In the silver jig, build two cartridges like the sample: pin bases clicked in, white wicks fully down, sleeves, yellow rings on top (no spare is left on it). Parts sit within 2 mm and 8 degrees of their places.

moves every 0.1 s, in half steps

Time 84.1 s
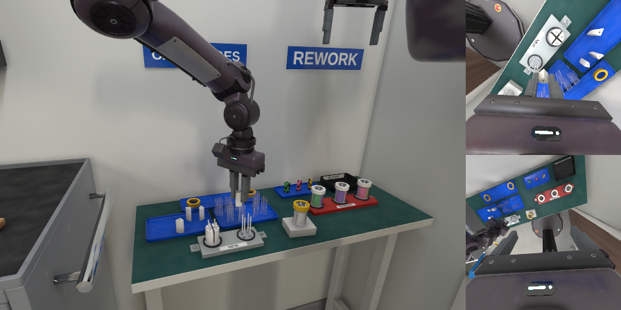C520 R572489421500600500600500508110e630389369 L508583394500600500418500557020e463480345

L538516493500468500500
L516520495
L503512497
hold
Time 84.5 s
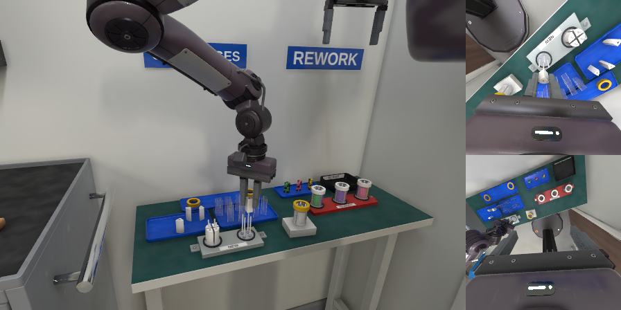C520 R572489422500600500600500508110e630389369 L513587393500600500411500545020e466484347

hold
L503498499
hold
hold
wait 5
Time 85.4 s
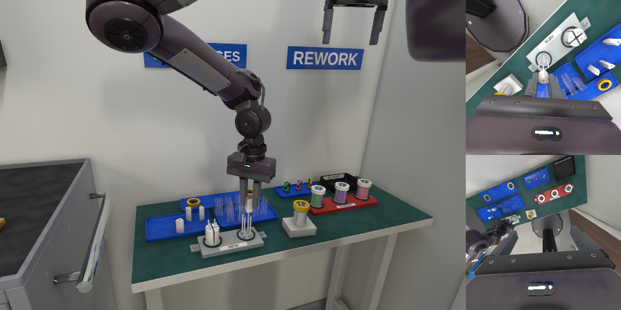C520 R572489421500600500600500508110e630389369 L513587393500600500411500545020e465483347

hold
L503500499
L503502499
L503504499
L503508499
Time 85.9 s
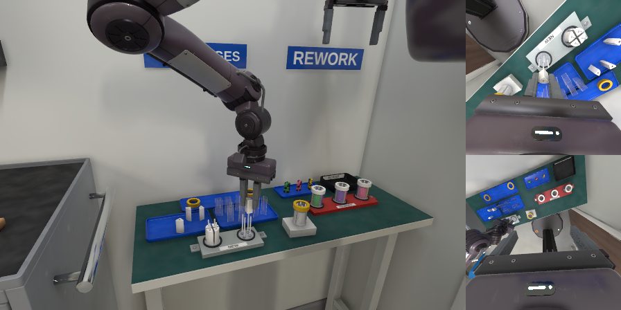C520 R572489422500600500600500508110e630389369 L513588394500600500411500545020e466484347

L501510496
L501508496
L503508499
L501510498
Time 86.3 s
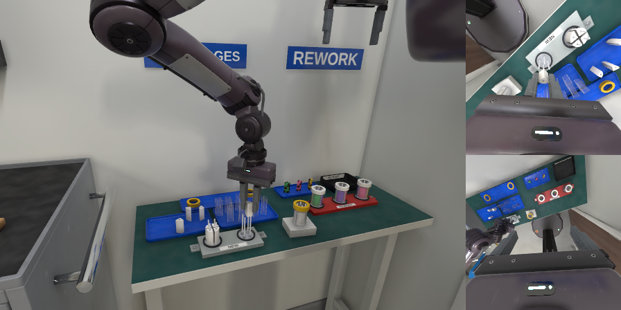C520 R572489421500600500600500508110e630389369 L513590393500600500411500545020e466485347

L501508498
L501508498
L501510498
L503510499
